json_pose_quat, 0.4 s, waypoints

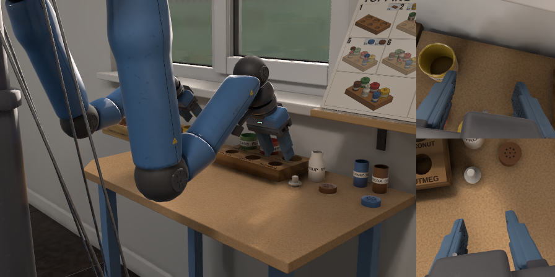R 496 -178 120, 47 1 -88, 2 -100 0, 48. L 656 294 106, 67 0 -74, 0 -100 0, 70. Base. Camera -406 -889 447, 66 70 -25, 73 -69 -1
{"right": {"position": [0.496, -0.178, 0.120], "rotation": [0.001, -0.971, -0.011, -0.240], "gripper": 0.048}, "left": {"position": [0.656, 0.294, 0.106], "rotation": [0.000, 0.933, 0.001, 0.359], "gripper": 0.070}, "base": [0.000, 0.000, 0.000]}

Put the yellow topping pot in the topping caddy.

{"left": {"position": [0.669, 0.371, 0.087], "rotation": [-0.001, 0.933, 0.002, 0.359]}}
